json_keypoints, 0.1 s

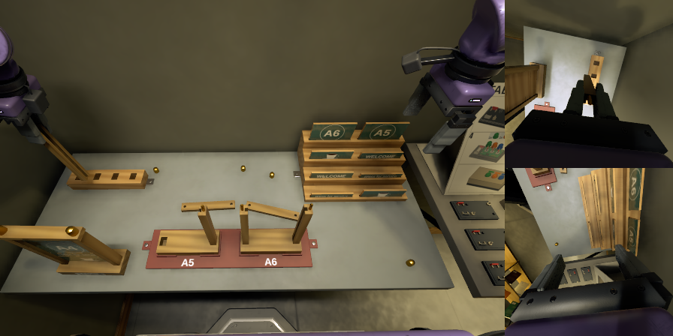R 468 -346 302, 0 0 -100, 100 0 0, 94. L 512 467 253, -1 21 -98, 100 0 -1, 22. Head -1 54. Camera 123 -1 656, 58 -1 -81, -2 -100 0
{"right": {"points": [468.0, -345.8, 421.9, 411.3, -345.7, 301.7, 525.3, -346.2, 302.0]}, "left": {"points": [513.6, 441.6, 370.6, 533.1, 466.7, 253.0, 491.5, 466.9, 253.5]}, "head": [-0.016, 0.951]}

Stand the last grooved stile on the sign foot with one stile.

{"right": {"points": [468.1, -346.0, 421.9, 411.5, -345.8, 301.8, 525.5, -346.5, 302.1]}, "left": {"points": [479.4, 383.3, 364.8, 483.9, 403.6, 246.2, 463.7, 403.6, 247.1]}}
